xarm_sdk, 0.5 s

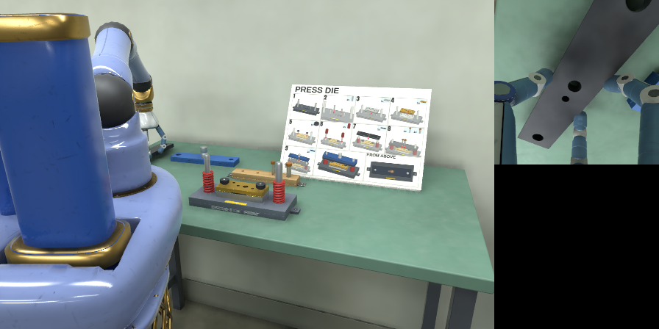R 659 103 30, -2 -1 -100, -39 -92 2, 61, tips 0 -38 148, 28 25 145, -32 24 146. Base. Camera -707 -299 469, 94 3 -34, 3 -100 -3
arm.set_servo_cartesian([659.1, 103.0, 30.0, 179.1, 0.9, -23.0])
arm.set_gripper_position(367)
arm.move_thumb(0.0, -37.8, 148.4)
arm.move_index(28.4, 25.5, 145.4)
arm.move_middle(-31.8, 24.2, 146.2)
base.move(0.0, 0.0, 0.0)

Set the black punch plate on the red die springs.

arm.set_servo_cartesian([639.2, 86.3, 69.2, 179.0, 0.8, -27.4])
arm.set_gripper_position(281)
arm.move_thumb(0.0, 6.7, 127.0)
arm.move_index(24.2, -8.1, 136.6)
arm.move_middle(-27.0, -7.5, 138.1)
